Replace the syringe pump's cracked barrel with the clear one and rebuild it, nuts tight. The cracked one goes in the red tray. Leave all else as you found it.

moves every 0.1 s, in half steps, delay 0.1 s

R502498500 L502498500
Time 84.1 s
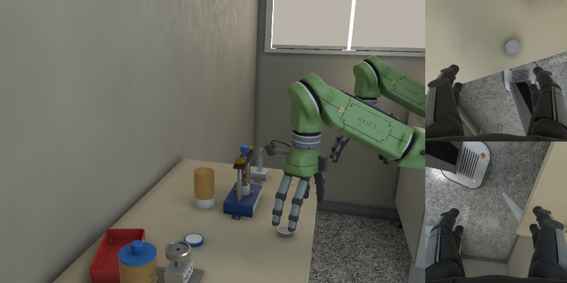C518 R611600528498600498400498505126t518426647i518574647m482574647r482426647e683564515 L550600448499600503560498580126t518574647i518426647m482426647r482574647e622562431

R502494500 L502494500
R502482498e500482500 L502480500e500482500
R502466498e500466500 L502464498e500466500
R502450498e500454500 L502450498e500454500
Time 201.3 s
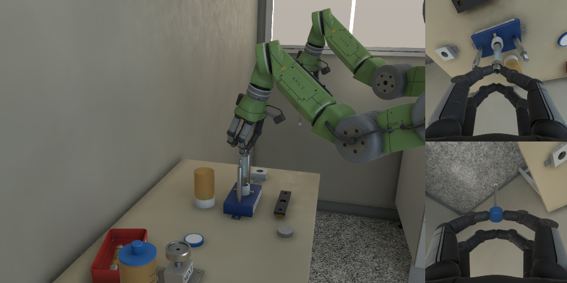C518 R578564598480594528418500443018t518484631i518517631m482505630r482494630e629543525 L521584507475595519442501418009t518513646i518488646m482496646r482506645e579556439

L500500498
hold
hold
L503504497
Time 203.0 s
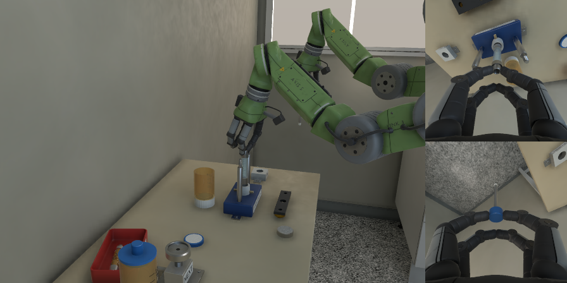C518 R578564598480594528418500443018t518484631i518517631m482505630r482494630e629543525 L521584507476595520442502419008t518513646i518488646m482496646r482506645e579556438

L500498498
hold
hold
L498502498t501478488i500529484
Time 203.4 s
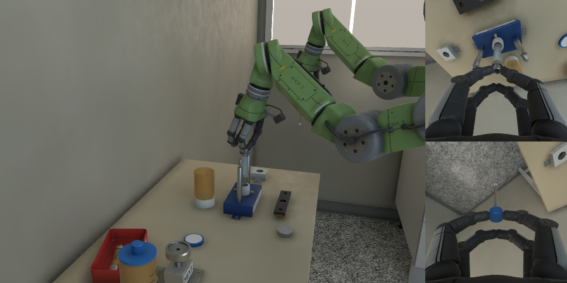C518 R578564598480594528418500443018t518484631i518517631m482505630r482494630e629543525 L521583507476595520442502419008t518513646i518488646m482496646r482506645e579556438

L498506498
L498508498
L501510496
L501510496
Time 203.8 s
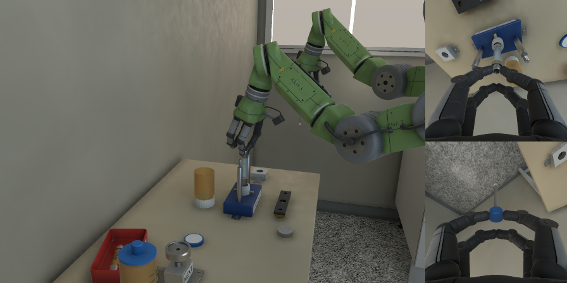C518 R578564598480594528418500443018t518484631i518517631m482505630r482494630e629543525 L520585507476595519442502419008t518513646i518488646m482496646r482506645e579556438

L503508497
L502504498
hold
hold
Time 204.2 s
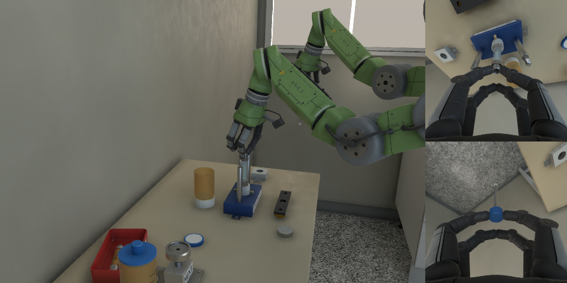C518 R578564598480594528418500443018t518484631i518517631m482505630r482494630e629543525 L521587507476595519442502419008t519513646i518488646m482496646r482506645e579557438

hold
L501502496
L501508496
L501510496
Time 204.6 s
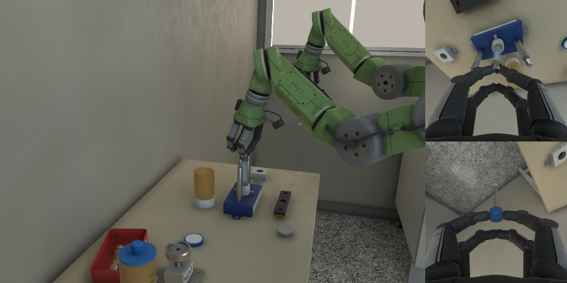C518 R578564598480594528418500443018t518484631i518517631m482505630r482494630e629543525 L521587507476595520442502419008t519513646i518488646m482496646r482506645e579557438

L501510496t500484492i500523489m500523486r500478487
Lt500494498i500508497m500508496r500492497
Lt500501500i500499500m500499500r500501500
Lt500501500m500499500r500501500
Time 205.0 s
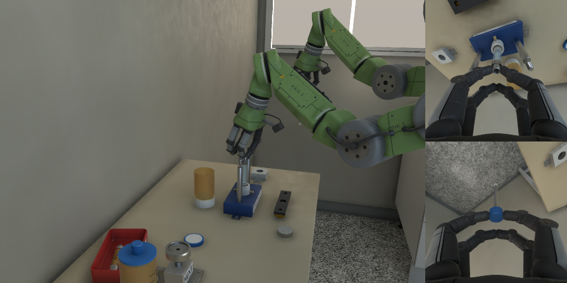C518 R578564598480594528418500443018t518484631i518517631m482505630r482494630e629543525 L521589507476595520442502419011t518514646i518487647m482495646r482507646e580558437

Lt500502500i500499500m500499500r500502500
Lt500502500i500499500m500498500r500502500
Lt500506500i500495500m500493500r500507500
Lt500507500i500494500m500487500r500510500
Lr500510500
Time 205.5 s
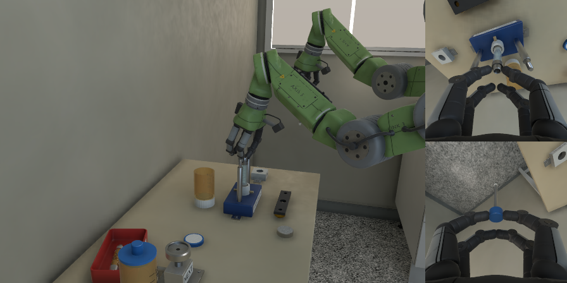C518 R578564598480594528418500443018t518484631i518517631m482505630r482494630e629543525 L521589507476595519442502419019t518519646i518483647m482490646r482511646e580558437

Lt500502500
Lt500498500
hold
hold
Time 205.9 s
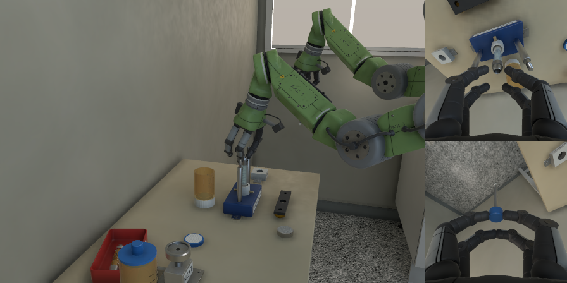C518 R578564598480594528418500443018t518484631i518517631m482505630r482494630e629543525 L521589507476595519442502419026t518522646i518480647m482481647r482519646e580558437

hold
L501484496t500503500i500497499m500496500r500504500
L503468497500502500500t500509500i500492499m500491500r500509500
L511462494496510499500i500492500m500491500
L526468491492520498500
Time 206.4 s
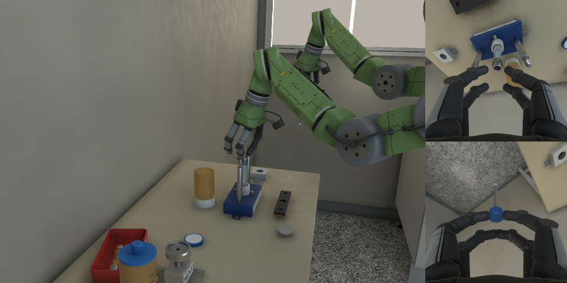C518 R578564598480594528418500443018t518484631i518517631m482505630r482494630e629543525 L521586507476595520442502419030t518523646i518477646m482477647r482523646e579557438

L553480483484542499500
L577494475476564497500
L589512474474578497500
L587532476475584495500
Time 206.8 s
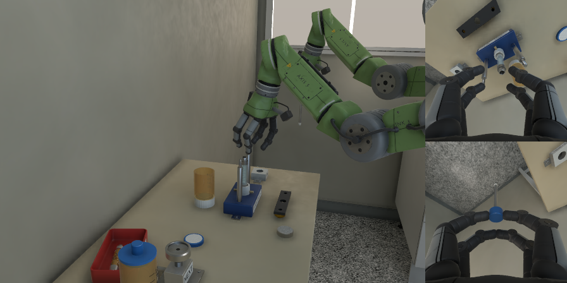C518 R578564598480594528418500443018t518484631i518517631m482505630r482494630e629543525 L531582504482597515421495439041t518529646i518472647m482471647r482529646e582555437

L572562479475582493500
L552588485480578490500
L533606489484570488500
L522604492488560489500
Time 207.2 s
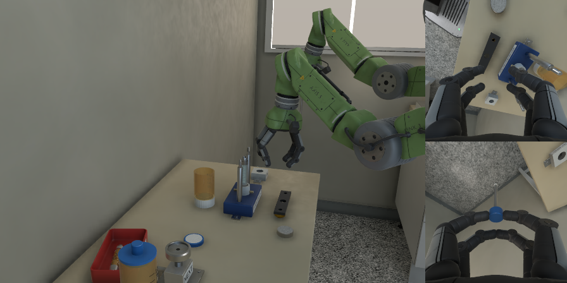C518 R578564598480594528418500443018t518484631i518517631m482505630r482494630e629543525 L546594500493600506400493495041t518529646i518472647m482471647r482529646e587559434

L516578493491544492500
L511546494497528495500
L507520495
L503506495500504500500
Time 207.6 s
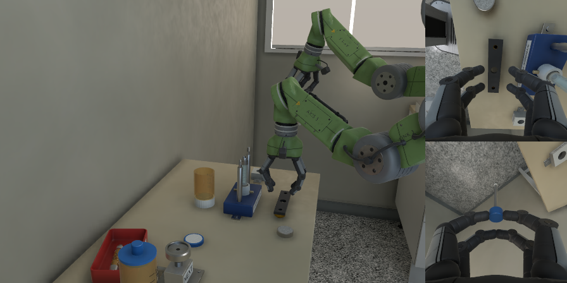C518 R578564598480594528418500443018t518484631i518517631m482505630r482494630e629543525 L550611499500600500404500529041t518529646i518472647m482471647r482529646e588565433

L501500496
hold
hold
hold
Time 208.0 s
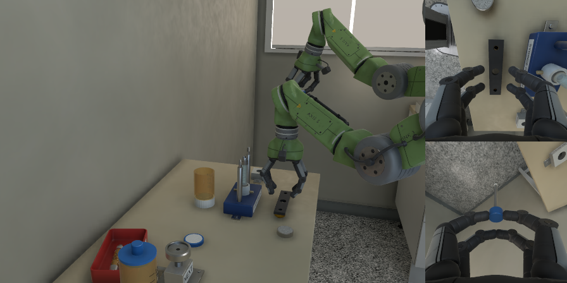C518 R578564598480594528418500443018t518484631i518517631m482505630r482494630e629543525 L550612499500600500405500530041t518529646i518472647m482471647r482529646e588565433

L501508496
L501520496
L502528498
L502532498
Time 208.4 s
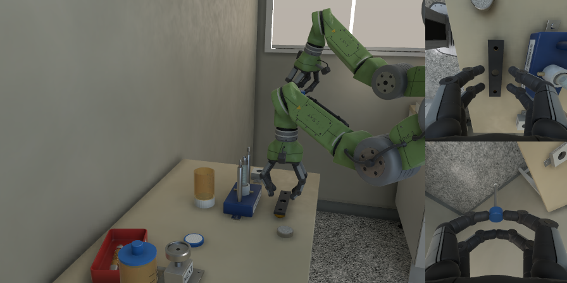C518 R578564598480594528418500443018t518484631i518517631m482505630r482494630e629543525 L550614499500600500405500530041t518529646i518472647m482471647r482529646e588566433

L500528498
L499522496
L501512496
hold
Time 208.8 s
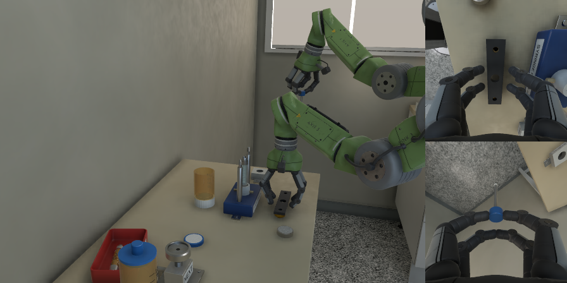C518 R578564598480594528418500443018t518484631i518517631m482505630r482494630e629543525 L550620499500600500405500530041t518529646i518472647m482471647r482529646e588567432

hold
Lt500498500i500503500m500503500r500498500
Lt500493500i500505500m500508500r500492500
Lt500490500i500505500m500505500r500491500
Lt500496500i500505500m500505500r500496500
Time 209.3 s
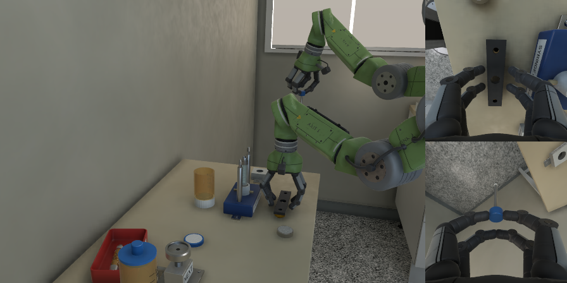C518 R578564598480594528418500443018t518484631i518517631m482505630r482494630e629543525 L550621499500600500405500530037t518527646i518474647m482473647r482527646e588567432

Lt500496500i500505500m500505500r500496500
Li500505499m500505499r500496499
Lt500491497i500514495m500514495r500486495
Lt500485494i500522491m500522491r500478491
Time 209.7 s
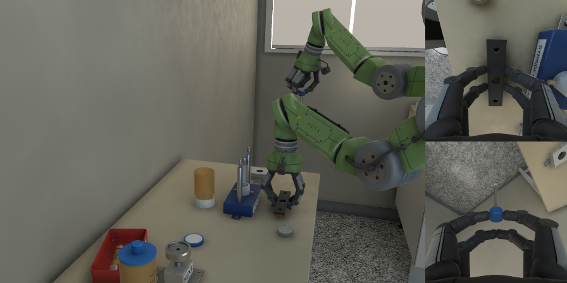C518 R578564598480594528418500443018t518484631i518517631m482505630r482494630e629543525 L550621499500600500405500530027t519521646i518478647m482478647r482522646e588567432

L500496498t500483493i500524490m500523490r500476490
L500484498t500484494i500523491
L500470498
L500464498
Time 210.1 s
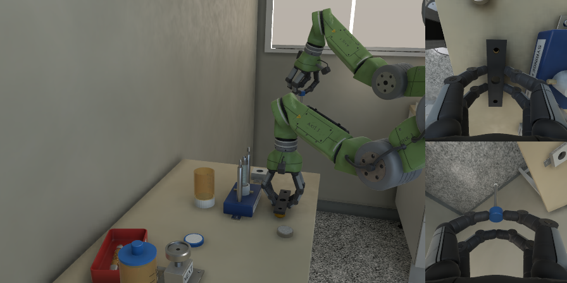C518 R578564598480594528418500443018t518484631i518517631m482505630r482494630e629543525 L550620499500600500405500530024t518519646i518479646m482479646r482520646e588567432

L501466496
L500476498
L500490498
hold
